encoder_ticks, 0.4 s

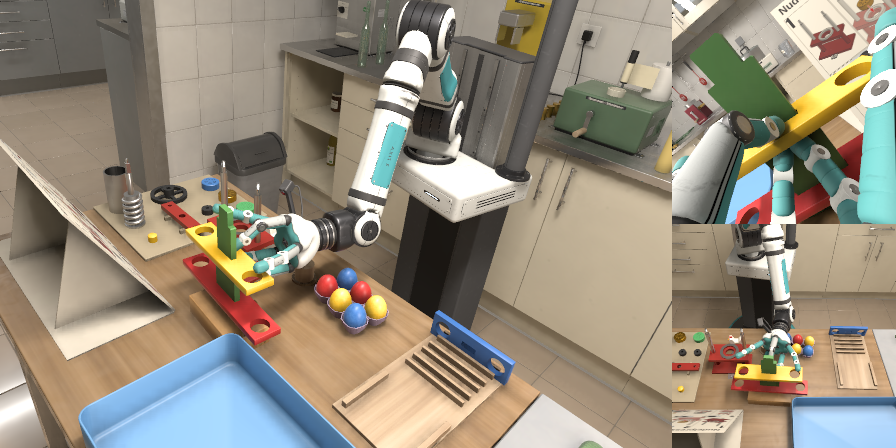R joints -30 39 112 -146 68 -15, 730 232 155, 100 -4 4, 4 1 -100, 8, tips 0 -13 147, 100 -32 140, 7 9 147, -8 9 146, -89 -29 145. Torso joints 629. Base. Camera 1022 882 657, -52 -68 -52, -83 56 9
1710,2495,3323,392,2823,1875,8,0,-13,147,100,-32,140,7,9,147,-8,9,146,-89,-29,145,629,0,0,2048

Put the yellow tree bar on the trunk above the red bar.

1710,2501,3320,393,2825,1876,0,0,3,138,101,-33,140,5,-5,139,-5,-1,141,-89,-29,145,629,0,0,2048
